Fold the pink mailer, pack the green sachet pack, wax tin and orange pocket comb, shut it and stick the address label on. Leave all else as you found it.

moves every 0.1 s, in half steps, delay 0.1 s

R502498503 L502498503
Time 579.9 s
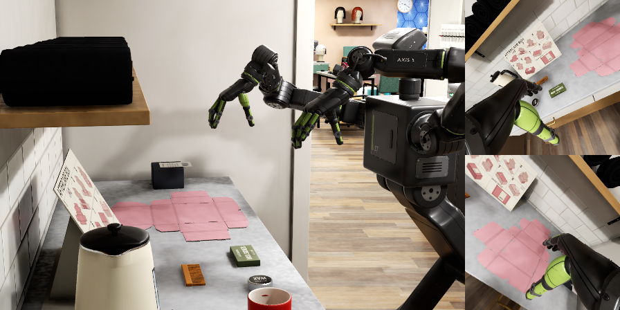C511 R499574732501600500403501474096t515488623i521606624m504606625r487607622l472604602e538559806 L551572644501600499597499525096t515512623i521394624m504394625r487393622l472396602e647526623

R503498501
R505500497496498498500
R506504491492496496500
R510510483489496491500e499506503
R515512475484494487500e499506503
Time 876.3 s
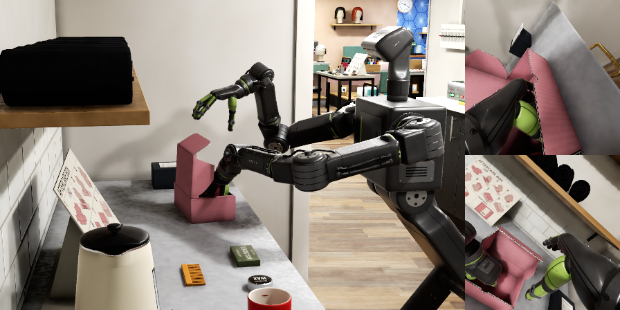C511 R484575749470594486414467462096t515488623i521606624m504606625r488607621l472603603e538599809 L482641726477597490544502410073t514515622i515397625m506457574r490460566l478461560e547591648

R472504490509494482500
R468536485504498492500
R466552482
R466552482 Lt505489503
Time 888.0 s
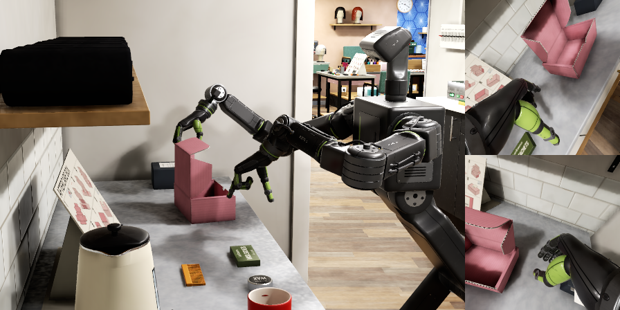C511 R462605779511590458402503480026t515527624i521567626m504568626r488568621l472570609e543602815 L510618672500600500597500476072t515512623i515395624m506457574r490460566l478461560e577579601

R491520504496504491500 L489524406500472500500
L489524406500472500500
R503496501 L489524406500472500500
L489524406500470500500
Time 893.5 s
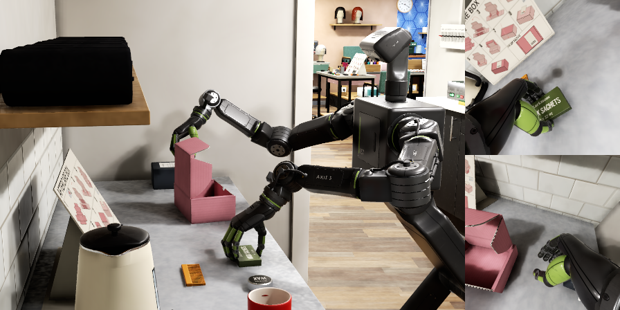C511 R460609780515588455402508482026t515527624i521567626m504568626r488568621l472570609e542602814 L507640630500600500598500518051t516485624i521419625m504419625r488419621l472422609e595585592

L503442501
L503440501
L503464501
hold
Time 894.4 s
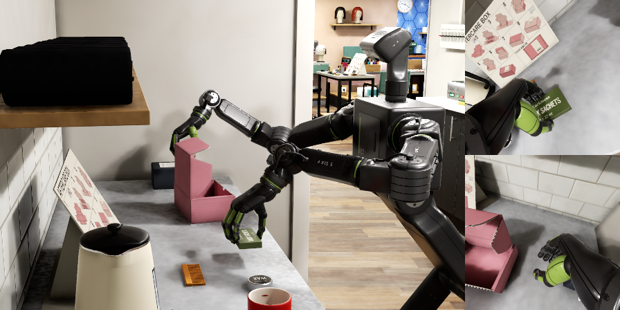C511 R460609780515588455402508482026t515527624i521567626m504568626r488568621l472570609e542602814 L507628631500600500598500519051t515485624i521420625m504419625r488419621l472422609e595582592

L514456585498486501500e440486529
L511462587498488501500e434490535
L509474588500492500500e432492542
L506480590502494499500
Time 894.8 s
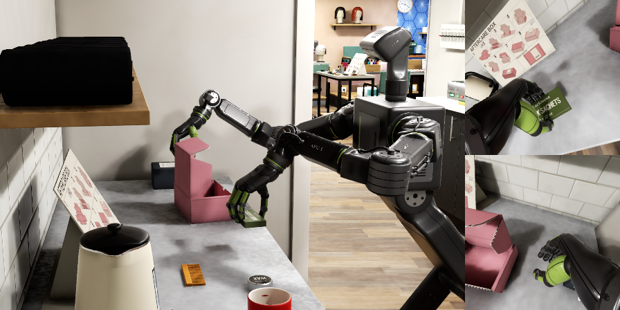C511 R460609780515588455402508482026t515527624i521567626m504568626r488568621l472570609e542602814 L509620649500600500596501528051t515485624i521420625m504419625r488419621l472422609e583580597

L503486593
L501490594
L501492594
L500494592e438490572
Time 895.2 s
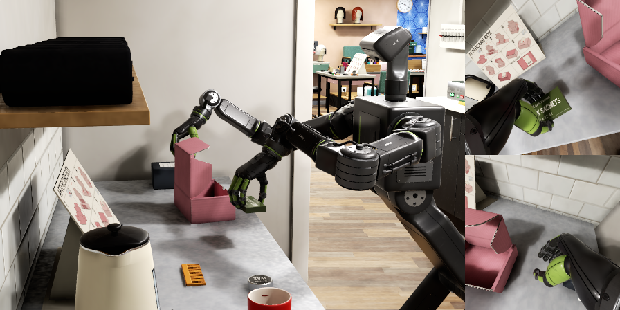C511 R460609780515588455402508482026t515527624i521567626m504568626r488568621l472570609e542602814 L509617669500600500595500531051t515485624i521420625m504419625r488419621l472422609e568579609

L498494593
L497492592
L492492591
R503496498 L484496591
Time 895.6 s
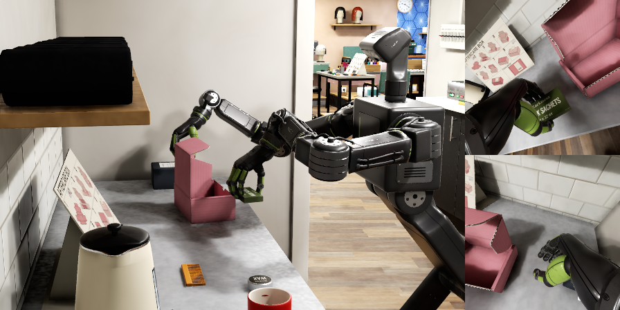C511 R460609780515588455402508482026t515527624i521567626m504568626r488568621l472570609e542602814 L508616690500600500595500531051t515485624i521420625m504419625r488419621l472422609e555578625

L478498588e464482585
L475498587e471466585
L474496586e477476586
L471494585e482490590
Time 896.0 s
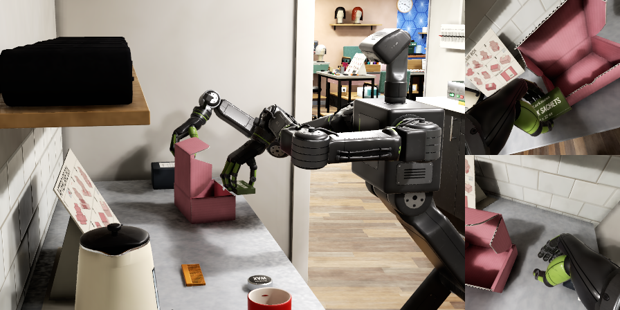C511 R460609780515588455402508482026t515527624i521567626m504568626r488568621l472570609e542602814 L502616713500600500595500531051t515485624i521420625m504419625r488419621l472422609e545573649

L467502583e489488590
L456504566e493478582
L437506531e498490554
L424514499e500502532
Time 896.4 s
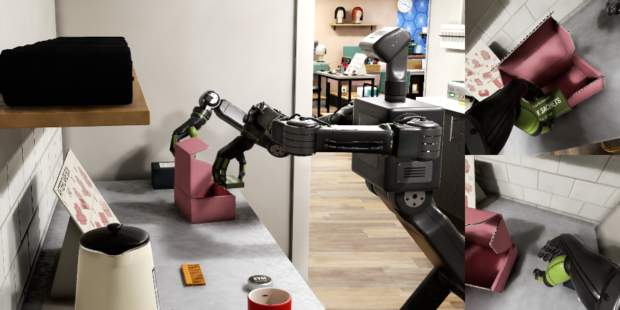C511 R460609780515588455402508482026t515527624i521567626m504568626r488568621l472570609e542602814 L495617728501600500595499531051t515485624i521420625m504419625r488419621l472422609e544571663

L429534478e497524521
L444544478e501536512
L470558484
L490562492
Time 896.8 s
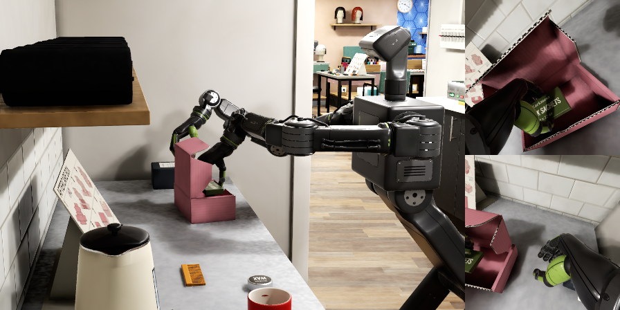C511 R460609780515588455402508482026t515527624i521567626m504568626r488568621l472570609e542602814 L479623727501600500595499531051t515485624i521420625m504419625r488419621l472422609e544574668

L499558496
L502554496
L502538496
L502520496
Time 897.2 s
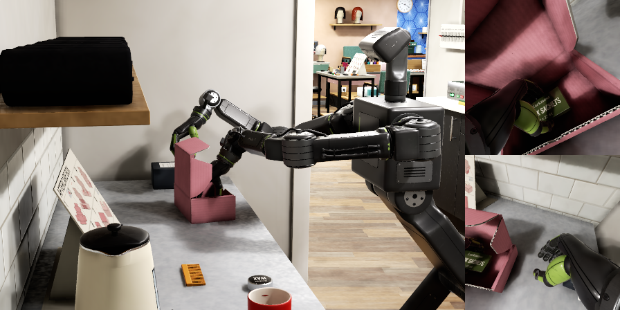C511 R460609780515588455402508482026t515527624i521567626m504568626r488568621l472570609e542602814 L478638726500600500595500531051t515485624i521420625m504419625r488419621l472422609e544583669

L502506496
L503500498
hold
hold
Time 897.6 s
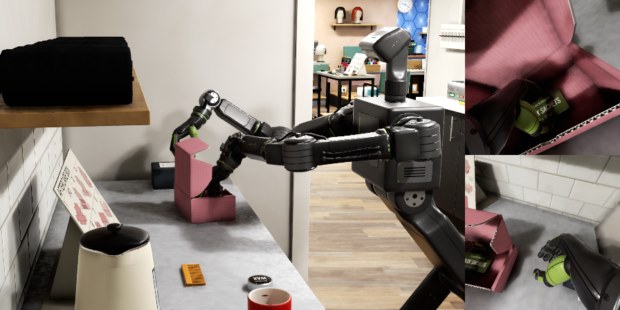C511 R460609780515588455402508482026t515527624i521567626m504568626r488568621l472570609e542602814 L478639726500600500595500531051t515485624i521420625m504419625r488419621l472422609e544584668

hold
hold
L505498497
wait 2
Lt500485498i499509499m501504500r500502500
Lt500494500i500504500m500502500r500501500
Lt500501500i500499500m500499500r500499500l500499500
Lt500503500i500497500m500497500r500497500l500497500
Lt500504500i500495500m500495500r500495500l500495500
Lt500511500i500490500m500491500r500491500l501488500
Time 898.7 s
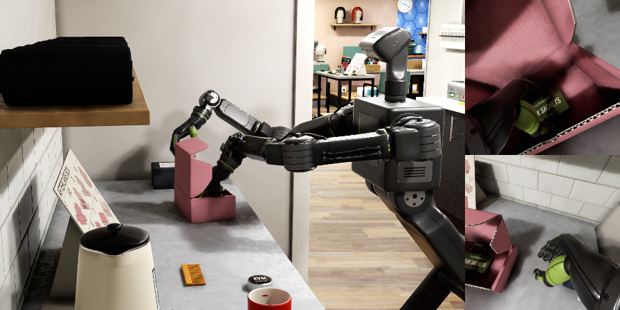C511 R460609780515588455402508482026t515527624i521567626m504568626r488568621l472570609e542602814 L478639726500600500595500531055t515488624i521418625m504417625r488418621l472421609e544584668

Lt500509500i500493500m500494500r500493500
Lt500505500i500497500
Ll500498499
hold
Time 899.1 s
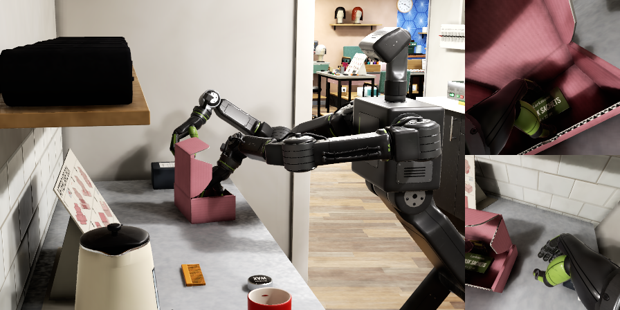C511 R460609780515588455402508482026t515527624i521567626m504568626r488568621l472570609e542602814 L478639726500600500595500531072t515497624i521410625m504410625r488409622l473411609e544584668

L503494498
L503472498
L503444498
L504426499e497458502
L510422500
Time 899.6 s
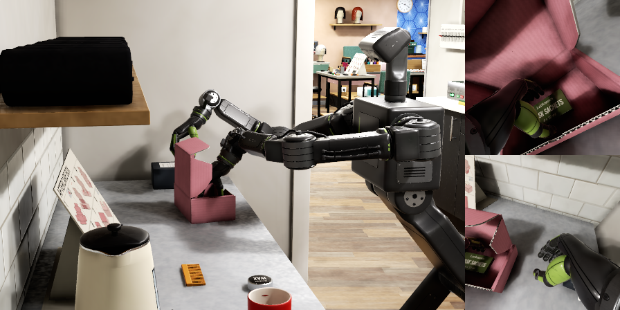C511 R460609780515588455402508482026t515527624i521567626m504568626r488568621l472570609e542602814 L478634726500600500595500531072t515497625i521410625m504410625r488409622l473411609e544581667

L532430507
L559444515
L578460515
L586474509e500478486
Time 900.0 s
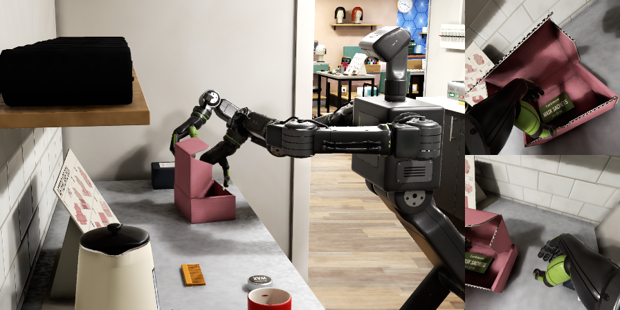C511 R460609780515588455402508482026t515527624i521567626m504568626r488568621l472570609e542602814 L485619728500600500595500531072t515497625i521410625m504410625r488409621l473411609e544573666

L574486476499500498500e503466462
L555492436e508472429
L541500411
L533498407
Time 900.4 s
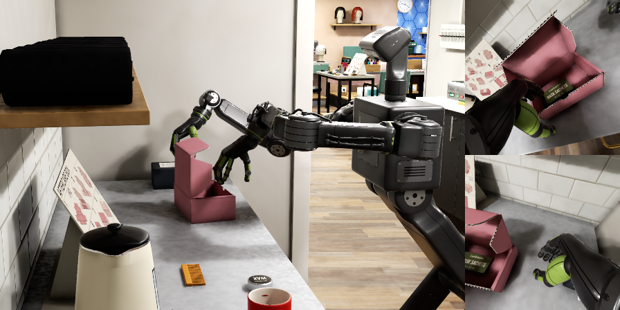C511 R460609781515588455402508482026t515527624i521567626m504568626r488568621l472570609e542602814 L500616723499600500595501531072t515497625i521410625m504410625r488409621l473411609e544568656

L533498407
L532500408e528502413
L529502408e535496416
L525504408
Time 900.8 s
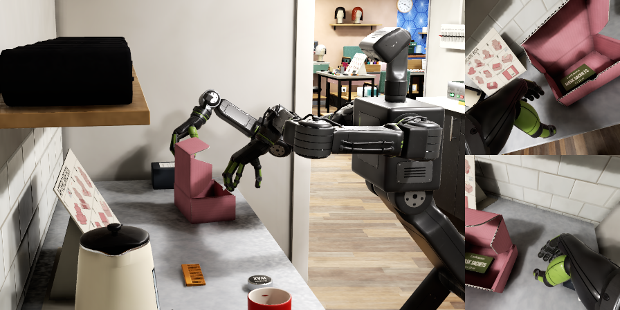C511 R460608780515588455402508482026t515527624i521567626m504568626r488568621l472570609e542602814 L508615701500600500595500531072t515497625i521410625m504410625r488409621l473411609e552568631

L518506406500502500500
L511508406500504500500
L506512406
L505512405500502500500
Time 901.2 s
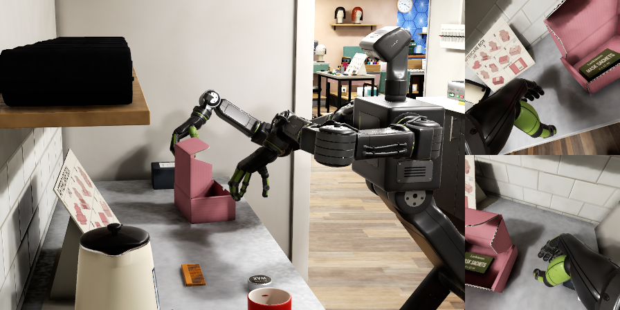C511 R460609780515588455402508482026t515527624i521567626m504568626r488568621l472570609e542602814 L511618680500600500596500529072t515497625i521410625m504410625r488409621l473411609e564570613

L502512404500504500500
L503512406
L503514406500504500500
L503514406
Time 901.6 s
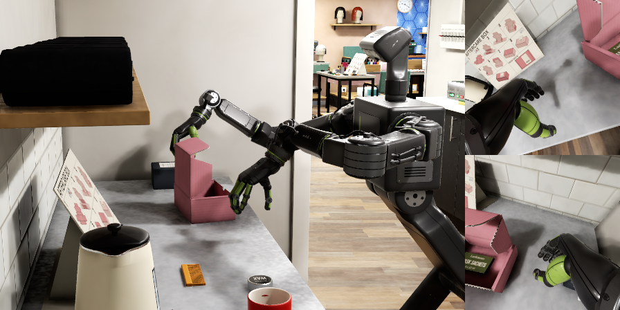C511 R460609780515588455402508482026t515527624i521567626m504568626r488568621l472570609e542602814 L511620662500600500596500527072t515497625i521410625m504410625r488409621l473411609e575573602

L502514404500502500500
L502512404500504500500
L503512406
L505512407500502500500
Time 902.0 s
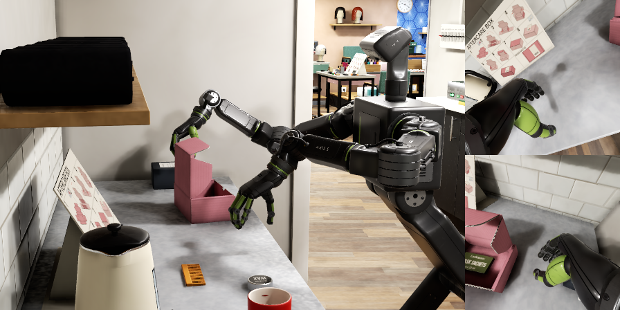C511 R460609780515588455402508482026t515527624i521567626m504568626r488568621l472570609e542602814 L512624641500600500597500524072t515497625i521410625m504410625r488409621l473411609e591575593

L505512407498504501500e557500481
L505512407e550496485
L502512407501502502500e545500488
L503514408501504502500e538500491
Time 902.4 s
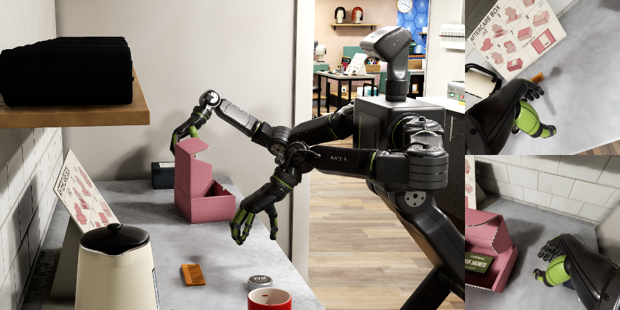C511 R460609780515588455402508482026t515527624i521567626m504568626r488568621l472570609e542602814 L513627620500600500598500522072t515497625i521410625m504410625r488409621l473411609e604575588

L503514406500504500500
L502512407
L503512408498502501500
L504510410498504501500
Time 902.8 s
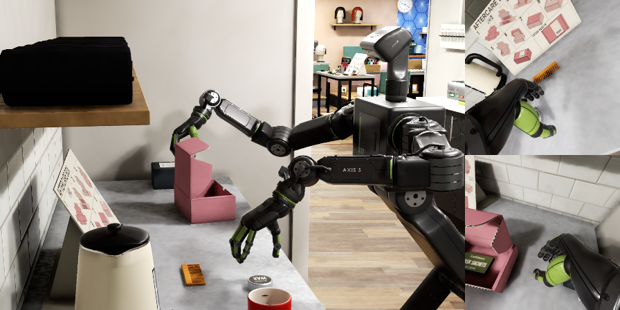C511 R460609780515588455402508482026t515527624i521567626m504568626r488568621l472570609e542602814 L513631599501600501598499519072t515497625i521410625m504410625r488409621l473411609e611576587

L504506442
L503500479
hold
hold
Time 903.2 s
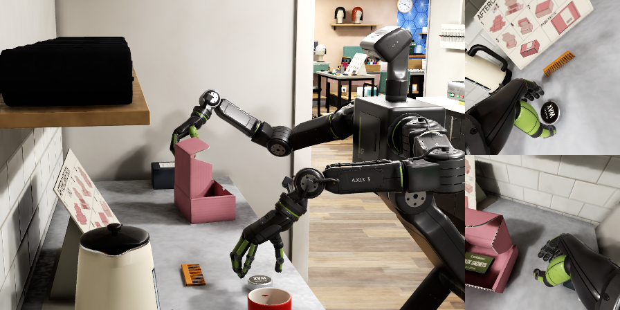C511 R460609780515588455402508482026t515527624i521567626m504568626r488568621l472570609e542602814 L513633586500600500598500517072t515497625i521410625m504410625r488409621l473411609e613576587

hold
hold
L501498502
L501498504
hold
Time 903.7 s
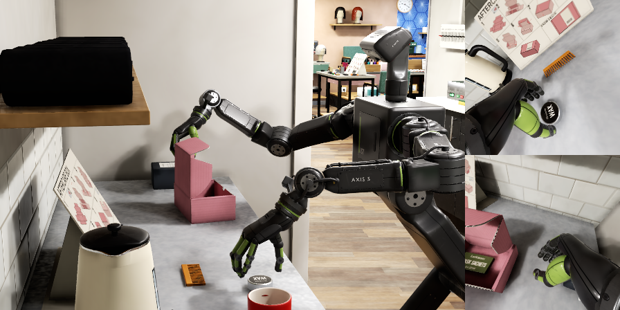C511 R460609780515588455402508482026t515527624i521567626m504568626r488568621l472570609e542602814 L513632586500600500598500518072t515497625i521410625m504410625r488409621l473411609e613576587

hold
hold
L507514500t500495500i500505500m500505500r500505500l499503500
L511530498l499503500
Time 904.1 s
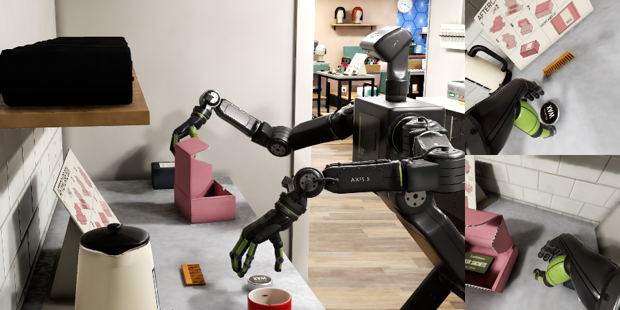C511 R460609780515588455402508482026t515527624i521567626m504568626r488568621l472570609e542602814 L513632587500600500598500518072t515497625i521410625m504410625r488409621l473411609e613576587

L509532499i500505500m500505500r500505500l499501499
L504524499t500496500i500505500m500505500r500505500l499498499
L503514501t500496500i500505500m500505500r500505500l499497498
Lt500496500i500505500m500505500r500505500l499496498
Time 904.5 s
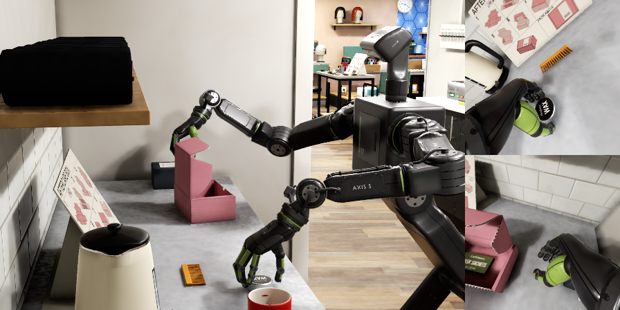C511 R460609780515588455402508482026t515527624i521567626m504568626r488568621l472570609e542602814 L515639586500600500598500518060t515492625i521416625m504416625r488415621l473418611e614578587

Lt500496500i500505500m500505500r500505500l499492498
Lt500496500i500505500m500505500r500505500
Lt500501500i500501500m500501500r500505500
Lt500494499i500502499m500501499r500505500
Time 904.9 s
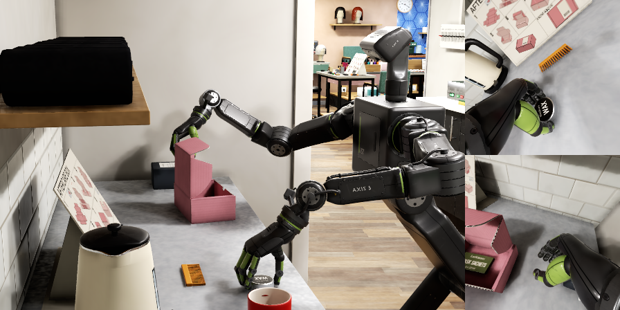C511 R460609780515588455402508482026t515527624i521567626m504568626r488568621l472570609e542602814 L515640586500600500598500518052t515488625i521422626m504422626r488422622l472412610e614578587

Lt500486498i500505499m500502499r500503500
Lt501481498i499508499m500504499
Lt501484498i499509499m500505499
Lt501483498i499511499m500508499r500502500
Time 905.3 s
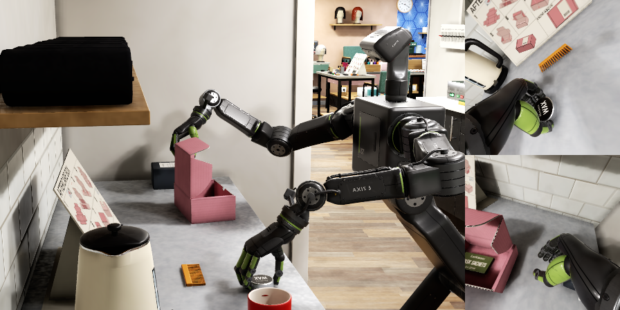C511 R460609780515588455402508482026t515527624i521567626m504568626r488568621l472570609e542602814 L515640586500600500598500518050t515486624i521421625m504421625r488426622l472410609e614578587

Lt501484498
L501494502
L501486502
L501472502
L503450501
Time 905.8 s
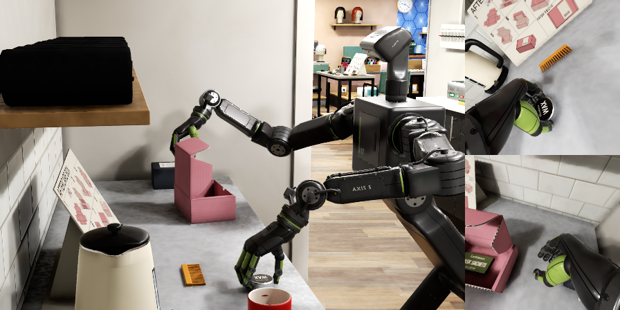C511 R460609780515588455402508482026t515527624i521567626m504568626r488568621l472570609e542602814 L514639586500600500598500518049t515486624i521422625m504422626r488428622l472410609e614578587

L504436502
L502454503
L501482502
hold
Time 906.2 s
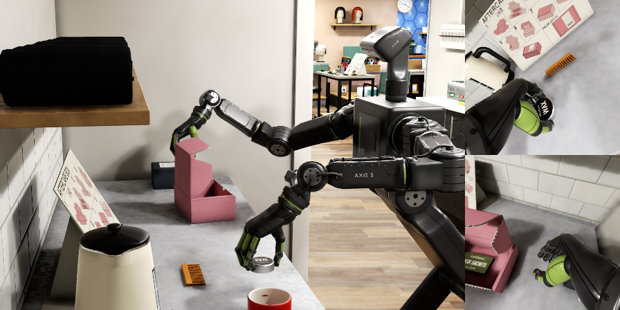C511 R460608780515588455402508482026t515527624i521567626m504568626r488568621l472570609e542602814 L515629586500600500598500518049t515486624i521422625m504422626r488428622l472410609e615576586

L501498502
L505496507500502500500
L519480535500506500500
L532464565500510500500
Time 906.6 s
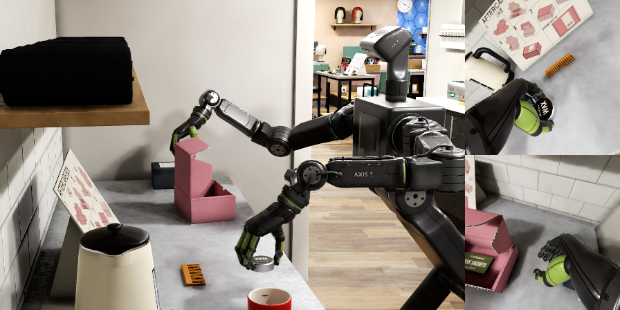C511 R460609780515588455402508482026t515527624i521567626m504568626r488568621l472570609e542602814 L515628587500600500599500517049t515486624i521422625m504422626r488428622l472410609e616575586

L538458581500510500500
L534462586500510500500
L522470589500512500500
L510476593500510500500e478492500
